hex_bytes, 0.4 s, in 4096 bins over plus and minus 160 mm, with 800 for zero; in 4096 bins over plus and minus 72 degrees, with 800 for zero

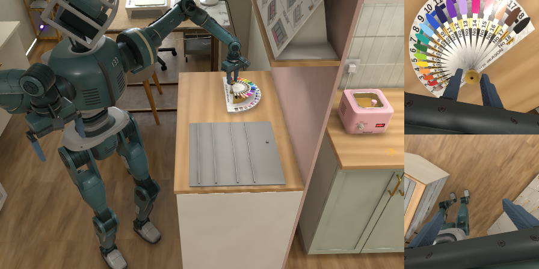R -381 685 707, 0 100 0, -68 0 -73, 110. L 148 1093 1600, 0 100 0, -80 0 -60, 34. Base. Camera 1191, -1 68 73, 100 1 0

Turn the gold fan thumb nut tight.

8008008008008008000008028008067FD8012FFB10800800800
